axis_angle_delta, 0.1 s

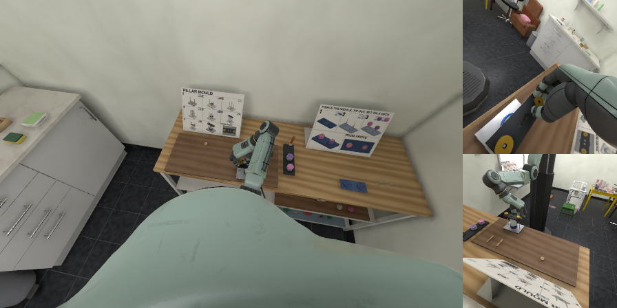R 529 -150 151, 0 0 -100, 3 100 0, 22, tips 20 35 148, 31 76 150, 9 77 150, -13 49 80. Camera 97 -13 979, 51 -10 -86, -19 -98 0

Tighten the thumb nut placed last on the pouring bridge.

position: 0.0 -0.1 0.0; rotation: -0.71 0.28 -0.65 0.1; gripper: 0.6; thumb: 0.0 -0.1 0.0; index: 0.0 -0.1 -0.1; middle: 0.0 0.1 -0.1; ring: 0.0 0.0 0.0
